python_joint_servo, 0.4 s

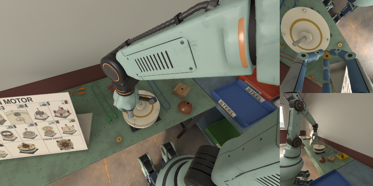R joints -26 -12 128 -6 53 -83, 267 126 177, 0 0 -100, -37 93 0, 19, tips 0 -16 147, 16 10 146, -16 9 147. Torso joints 163. Base. Head -25 55. Camera 46 179 623, 52 -24 -82, -42 -91 0
arm.servo_j([-0.448, -0.201, 2.235, -0.102, 0.929, -1.444])
arm.gripper.move(0.019)
arm.move_thumb(0.000, -0.016, 0.147)
arm.move_index(0.016, 0.010, 0.146)
arm.move_middle(-0.016, 0.009, 0.147)
torso.move(0.163)
base.move(0.000, 0.000, 0.000)
head.move(-0.437, 0.959)

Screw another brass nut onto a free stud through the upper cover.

arm.servo_j([-0.138, -0.286, 2.337, -0.036, 0.902, -2.385])
arm.gripper.move(0.005)
arm.move_thumb(0.000, -0.002, 0.140)
arm.move_index(0.003, 0.001, 0.139)
arm.move_middle(-0.001, -0.001, 0.138)
head.move(-0.439, 0.958)
